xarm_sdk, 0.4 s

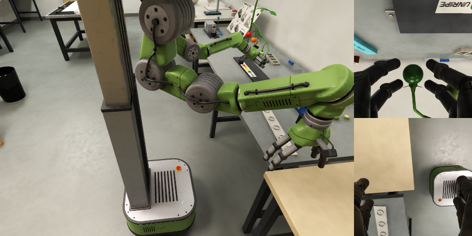R 427 -419 974, 0 0 -100, -100 4 0, 126, tips 18 -74 147, 18 74 147, -18 74 147, -18 -74 147. L 701 370 917, 82 3 -57, -1 100 3, 37, tips 18 27 147, 18 -27 146, -18 -24 147, -18 27 147. Base. Camera 48 -768 1456, 8 77 -63, 99 -10 -1
right.set_servo_cartesian([427.4, -419.2, 973.9, 179.8, 0.1, -92.4])
right.set_gripper_position(850)
right.move_thumb(18.4, -73.9, 146.7)
right.move_index(18.4, 73.7, 146.7)
right.move_middle(-18.4, 73.7, 146.7)
right.move_ring(-18.4, -73.7, 146.7)
left.set_servo_cartesian([700.5, 370.3, 917.0, 177.1, 54.9, 178.4])
left.set_gripper_position(253)
left.move_thumb(18.3, 26.7, 146.8)
left.move_index(18.4, -26.8, 146.4)
left.move_middle(-18.4, -23.5, 146.8)
left.move_ring(-18.4, 26.9, 146.7)
base.move(0.0, 0.0, 0.0)

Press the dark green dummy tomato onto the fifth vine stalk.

right.set_servo_cartesian([426.8, -419.4, 974.1, 179.8, 0.0, -92.4])
right.move_index(18.4, 73.6, 146.7)
right.move_middle(-18.4, 73.6, 146.7)
right.move_ring(-18.4, -73.6, 146.7)
left.set_servo_cartesian([629.7, 368.8, 921.5, 177.1, 55.0, 178.3])
left.set_gripper_position(345)
left.move_thumb(18.3, 33.7, 146.8)
left.move_index(18.4, -33.5, 146.4)
left.move_middle(-18.4, -33.7, 146.7)
left.move_ring(-18.4, 33.7, 146.6)
base.move(0.1, 0.0, 0.0)
